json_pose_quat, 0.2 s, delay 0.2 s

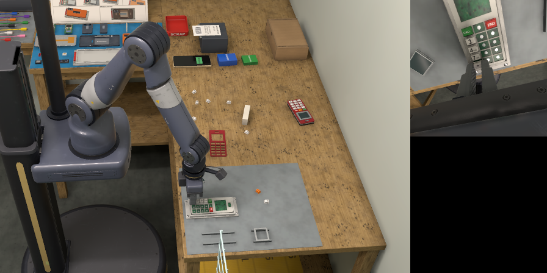R 365 -211 35, 0 1 -100, -1 -100 -1, 12. Base. Camera 223 -1339 1410, 11 71 -70, 99 -11 4
{"arm": {"position": [0.365, -0.211, 0.035], "rotation": [0.005, -1.000, 0.005, 0.000], "gripper": 0.012}, "base": [0.000, 0.000, 0.000]}

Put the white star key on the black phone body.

{"arm": {"position": [0.365, -0.211, 0.029], "gripper": 0.027}}
